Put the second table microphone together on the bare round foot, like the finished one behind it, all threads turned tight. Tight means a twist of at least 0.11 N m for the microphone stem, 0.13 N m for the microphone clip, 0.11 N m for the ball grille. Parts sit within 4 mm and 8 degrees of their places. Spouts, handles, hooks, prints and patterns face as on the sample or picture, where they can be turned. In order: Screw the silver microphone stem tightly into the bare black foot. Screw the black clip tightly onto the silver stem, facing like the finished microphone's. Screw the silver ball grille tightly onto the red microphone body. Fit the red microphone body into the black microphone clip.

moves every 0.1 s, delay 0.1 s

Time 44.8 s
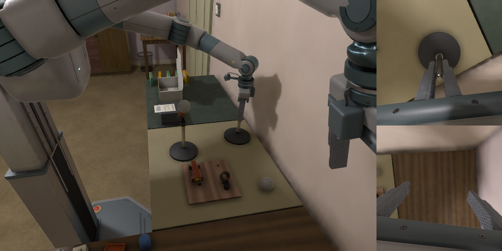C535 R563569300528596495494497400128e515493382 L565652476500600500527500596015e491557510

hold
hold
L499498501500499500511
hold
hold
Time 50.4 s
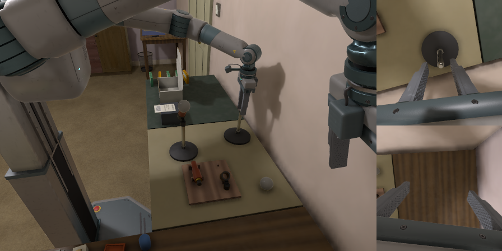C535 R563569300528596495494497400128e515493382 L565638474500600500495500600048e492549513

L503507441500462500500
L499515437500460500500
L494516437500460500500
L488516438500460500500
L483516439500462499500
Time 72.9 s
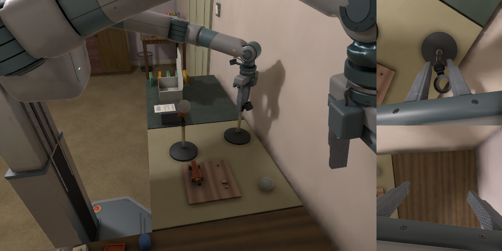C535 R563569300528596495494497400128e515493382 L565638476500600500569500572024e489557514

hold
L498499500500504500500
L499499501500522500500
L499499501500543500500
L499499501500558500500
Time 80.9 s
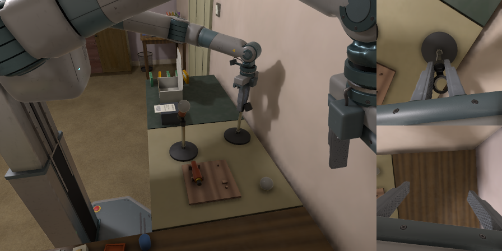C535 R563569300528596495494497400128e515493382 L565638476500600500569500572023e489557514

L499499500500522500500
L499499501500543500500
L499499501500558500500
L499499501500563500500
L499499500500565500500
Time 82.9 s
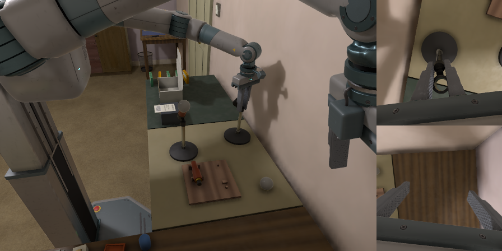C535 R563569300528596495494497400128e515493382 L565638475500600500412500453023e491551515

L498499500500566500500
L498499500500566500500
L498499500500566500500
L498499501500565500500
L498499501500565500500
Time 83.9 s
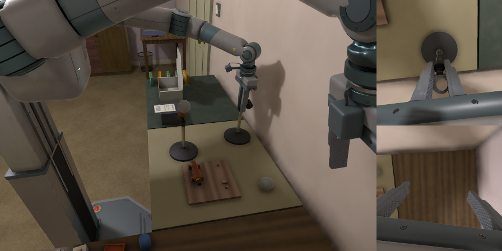C535 R563569300528596495494497400128e515493382 L565638475500600500492500600023e491550515

L499499501500543500500
L499499500500522500500
hold
hold
hold
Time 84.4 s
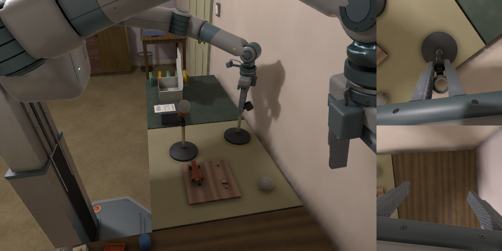C535 R563569300528596495494497400128e515493382 L565638476500600500538500592023e491549515

hold
L498499500500500500525
hold
hold
hold
L499499501500489500540
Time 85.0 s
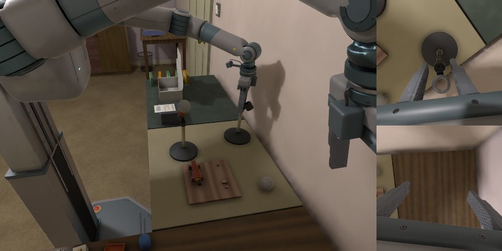C535 R563569300528596495494497400128e515493382 L565638475499600500539500592048e491549515

L499499501500468500540
L499499500500449500540
L498499500500438500540
L498499500500435500500
L498499500500435500500
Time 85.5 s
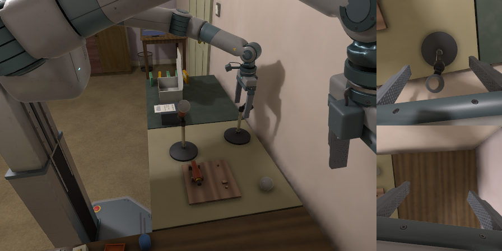C535 R563569300528596495494497400128e515493382 L565638476499600500480500598128e491550514

L498499500500435500500
L498499501500435500500
L498499501500434500500
L499499500500434500500
L499499500500435500500
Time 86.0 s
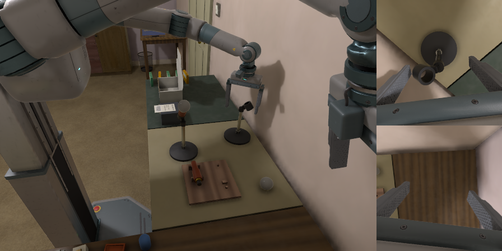C535 R563569300528596495494497400128e515493382 L565638476500600500407500537128e491551515

L499499500500435500500
L498498500500435500500
L498498500500435500500
L498498500500435500500
L499499501500435500500
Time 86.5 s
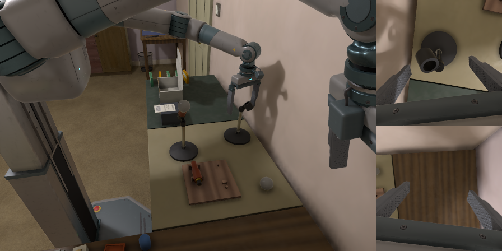C535 R563569300528596495494497400128e515493382 L565638476500600500418500443128e490552515

L499499501500434500500
L499499500500434500500
L498499500500435500500
L498499500501435500500
L498499501501435500500
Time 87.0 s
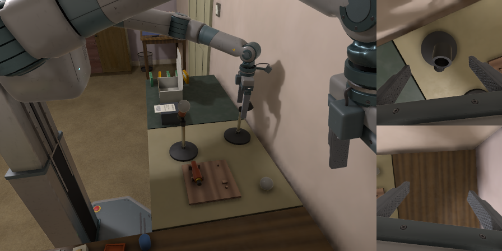C535 R563569300528596495494497400128e515493382 L565638476500600500502500400128e490553515

L498499500500435500500e502501495
L499499500500435500500
L499499500500434500500
L499499500500434500500
L498499500500435500500
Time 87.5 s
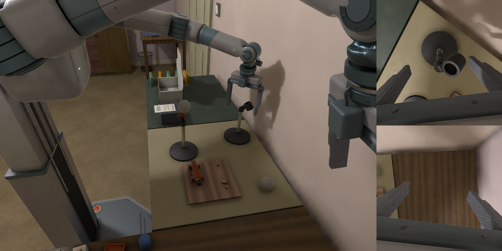C535 R563569300528596495494497400128e515493382 L565638476500600500585500447128e490554515

L498498501500435500500
L498499501500435500500
L498499501500434500460
L498499500500435500460
L499499500500447500460
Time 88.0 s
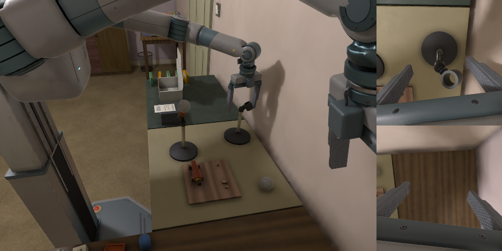C535 R563569300528596495494497400128e515493382 L565638476500600500591500541104e489556515

L499499500500468500475
L499499500500486500500
hold
L498499500500499500460
L498499500500500500460
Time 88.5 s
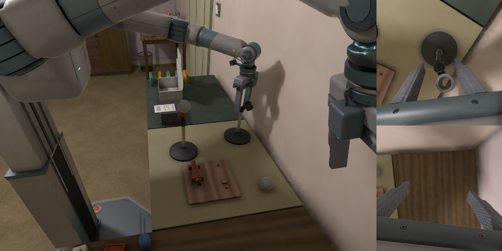C535 R563569300528596495494497400128e515493382 L565638476500600500569500573049e489557515

L498499500500500500466
hold
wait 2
L499499500500512500500
L499499500500533500500
L499499500500551500500
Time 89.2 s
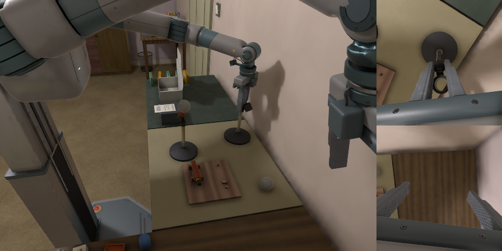C535 R563569300528596495494497400128e515493382 L565638476500600500571500570023e489557514

L499499501500561500500
L499499500500564500500
L499499500500565499500
L499500500500565499500
L499500500500565500500
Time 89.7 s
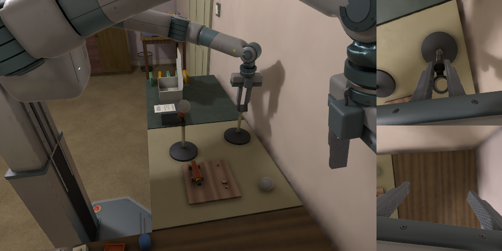C535 R563569300528596495494497400128e515493382 L565638476500600500600500492023e490555514

L499500500500565500500
L499500500500565500500
L499500500500565500500
L499500499500565500500
L499500499499565500500
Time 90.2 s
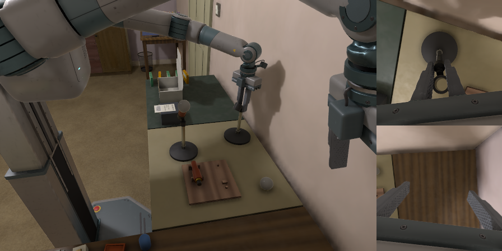C535 R563569300528596495494497400128e515493382 L565639476500600500549500413023e490553514

L499501499499565500500
L498501499499565500500
L498501499500565500500
L498501499500565500500
L498501500499565500500
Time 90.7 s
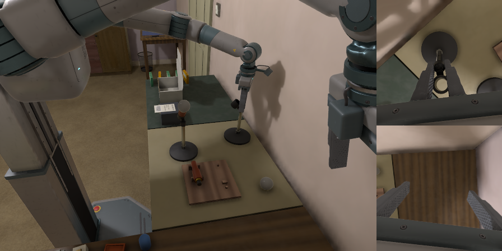C535 R563569300528596495494497400128e515493382 L565639475500600500455500411023e491552514

L498501500499565500500
L498501500500565500500
L498502500500554500500
L498501500500533500500
hold
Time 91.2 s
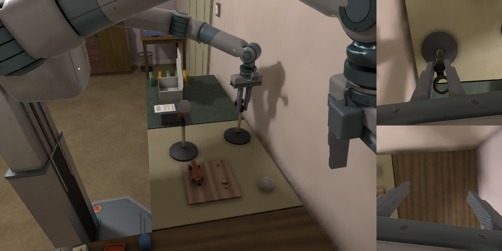C535 R563569300528596495494497400128e515493382 L565639475501600501401501483023e491551514

hold
hold
hold
L498502500498501502510
L498502500498501502509
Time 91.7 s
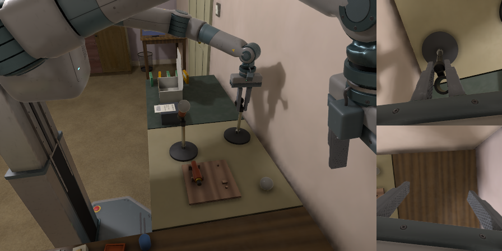C535 R563569300528596495494497400128e515493382 L565639475501600501400501496023e491551515

hold
L499498500
L498494500500500500512
L498488500
L498476500
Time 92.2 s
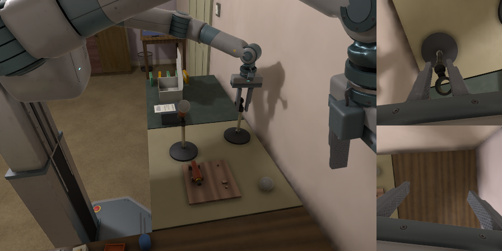C535 R563569300528596495494497400128e515493382 L565639475500600500400500497034e491551514

L498462500
L495453493
L489452481500500499500
L481462465500500498500
L475477453500499497500
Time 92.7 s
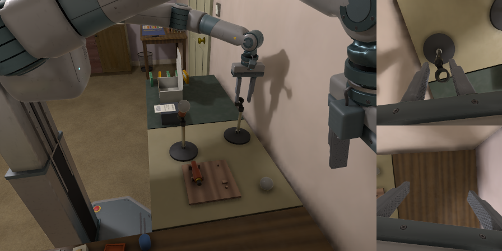C535 R563569300528596495494497400128e515493382 L564624473500600500400500497044e491543517

L472489445500499497500
L470496441500499497500
R501501501499497500460 L469498440500499497500
R506504501498492501460 L468498440500499497500
R514511503495483502460 L468499441500499497500
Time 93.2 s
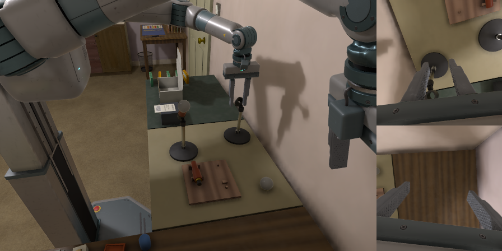C535 R563569300528596495495497400113e515493382 L552618450506600501400506495044e493540514

R525520505492471504484 L468500442500499497500
R534529508490460505500 L467502442500499496500
R539535511488451506500e511531487 L467503443500499496500
R539539516488447506500e510532488 L466505443500499496500
R535541523488445506500e509534492 L465506444500498495500
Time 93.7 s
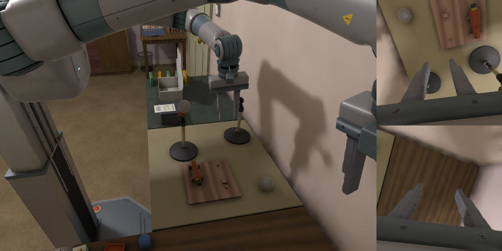C535 R575579302524597496540487409072e518502379 L538619424511599501401511494044e497542501

R530543529489445506500e507535497 L464508446500498494500
R524545535490445505500 L462512448499498494500
R519545540491446505500 L461518451499498493500
R513545544492449505500 L460524455500498493500
R508544548493451505500e500530514 L461532465500498491500
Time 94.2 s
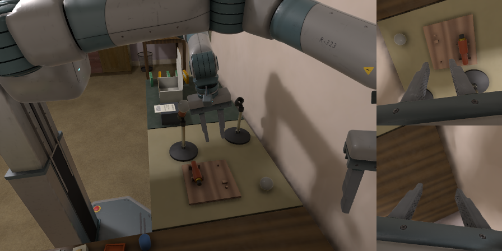C535 R588598314517599497594483471072e521516379 L523624401520598502402520491044e499546483

R504543550495453504500 L462540478500498490500
R501542550495456504500 L467547496499497490500
R497540552496458504500 L473551513499497491500
R494540553496460504500 L481553526499498492500
R492539554497462504500e492524522 L487552533500498493500e488531521
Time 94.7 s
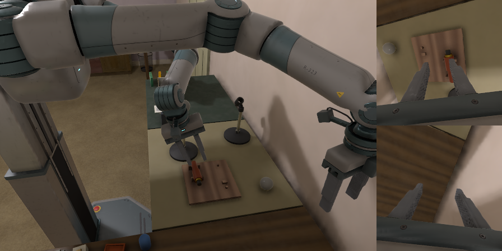C535 R591618334511599498591491541072e519527388 L508642393533594503407533487044e496560473

R490538553498464503500e491522522 L495549531500499494500e488528520
R488537553498465503500e490521522 L502546523500499496500e489523514
R486537553499467503500 L507539514
R485536554499468503500 L508529507
R484535553499469503500 L506518503
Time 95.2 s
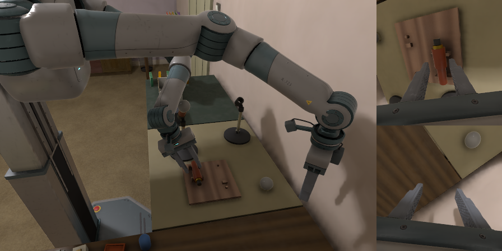C535 R588635358506600499556497583072e515536399 L507663404541591503410541485044e491572480

R483534554499470503500
R482533554499471503500e485520520
R482533554500471502500e487518517
R483534549500474502500e491514510 L499499500
R485536541501478502500e495519502
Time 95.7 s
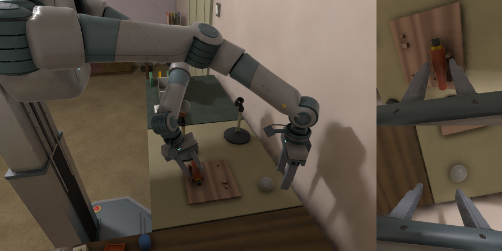C535 R581651381502600499514500599072e508545410 L509668405541591503410541485044e490574480

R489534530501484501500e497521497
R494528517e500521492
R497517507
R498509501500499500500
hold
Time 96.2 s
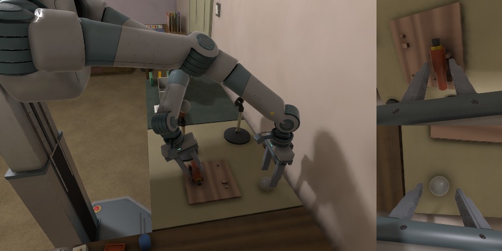C535 R577664393500600500492500600072e506552411 L509668405541591503410541485044e490574480

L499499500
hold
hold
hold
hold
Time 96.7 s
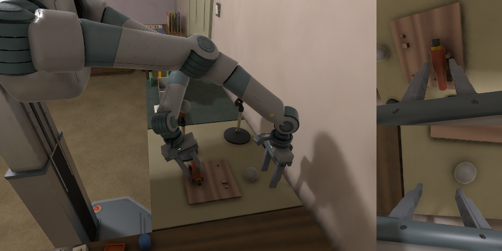C535 R577665393500600500491500600072e506553410 L509668405541591503410541485044e490574480

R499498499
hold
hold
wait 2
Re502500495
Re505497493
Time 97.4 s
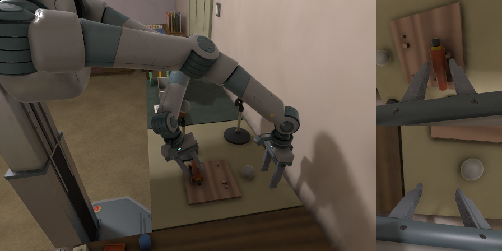C535 R578665393500600500491500600072e506553410 L509668405541591503410541485044e490574480

Re507494491
R497498501
R494498505502500500500
R486498513504500501500e499493504
R478496524507500501500e497486510
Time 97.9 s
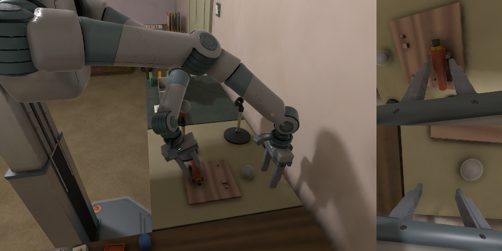C535 R577665394500600501491499600072e508549409 L509668404541591503410541485044e490574480

R470495533510500502500e499478510
R465495537511500502500e500471508
R468499534509500502500e502476503
R477507524503500501500e500488501
R486517511496500500500e500505499
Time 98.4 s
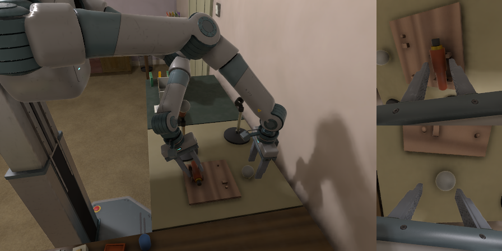C535 R566664406498599514491486599072e507539414 L509668405541591503410541485044e490574480

R494523503491500499500e500518498
R498525499490500498500e498522498
R500522499491500498500e498522497
R499516499493500498500e498518498
R499508499
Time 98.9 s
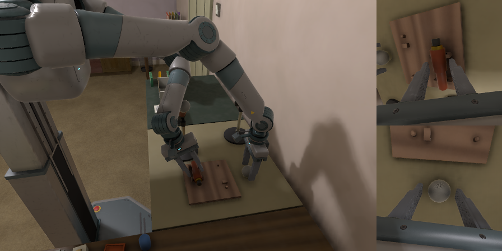C535 R563674409499600504491496600072e506543414 L509668405541591503410541485044e490574480

hold
hold
hold
L501503500
L502507500
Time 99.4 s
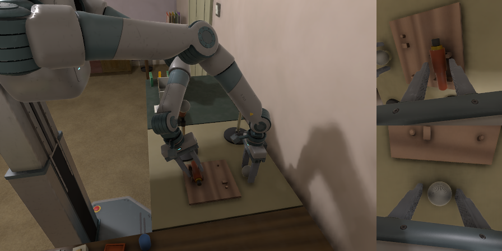C535 R563676409500600500491500600072e506544414 L509668405541591503410541485044e490574480

L503509500
R499498500500500500484 L503508500
L501506500
L500503500
hold
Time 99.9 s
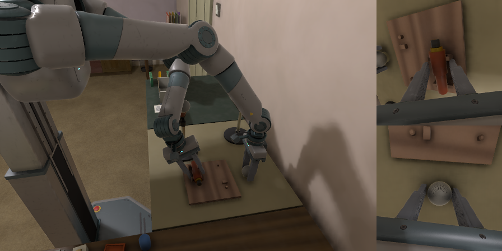C535 R563676409500600500491500600056e506544414 L510672405541591503410541485044e490576480

R499499500500500500460 L499499500500500500460
R499499500500500500460 L499499500500500500460
R499499499500500500490 L499499500500500500460
R498499499500500500490
R499498499500500500490
R499494495 L499495500
R500488490 L499490500
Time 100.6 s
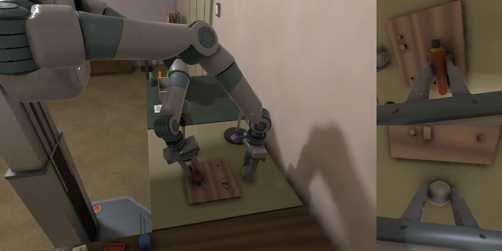C535 R563676409500600500491500600047e506544414 L510672405540591503410540485032e489576480

R499476479 L500483499
R496467470501499499500e506469497 L499478498499500500500
R485462463503496499500e504460499 L499471496498501500500
R473462459504494499500e502461502 L500467494497502501500
R463464458505492499500e500463501 L501464488493504502500
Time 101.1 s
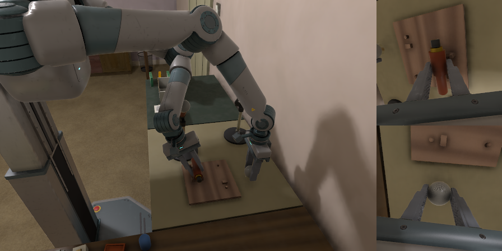C535 R562666400501600502489499599047e508533414 L510665404540592502410540485032e491572481

R459466458505491499500e499467500 L502463481489506504500
R457467458506491499500e501470495 L503465476486507505500
R457467459506490498500e503470490 L504465473485508505500
R458466459506490498500e506472484 L504467472485508504500
R458466459506490497500e509471476 L503467470484509504500
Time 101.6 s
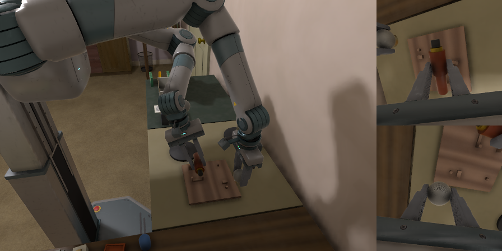C535 R545651381503599510477491597047e508516412 L511650396534593485406532487032e494564487

R458465459507489497500e510472473 L503468471483508504500
R458464460507488497500e511474468 L503469471483508504500
R460463461508488496500 L504469471483508504500
R461462462508487496500 L504470471483509503500
R461460462509486495500 L503471471483509503500
